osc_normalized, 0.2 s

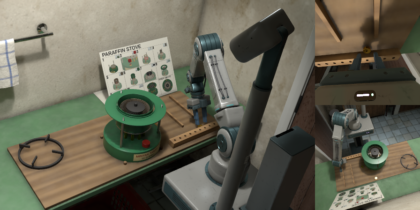R 447 -228 58, -44 1 -90, -1 -100 0, 38. Base. Camera -630 977 1253, 62 -53 -58, -58 -81 12

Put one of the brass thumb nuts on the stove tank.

[0.000, 0.004, -0.026, 0.000, 0.000, 0.000, 0.31, 0.000, 0.000, 0.000]
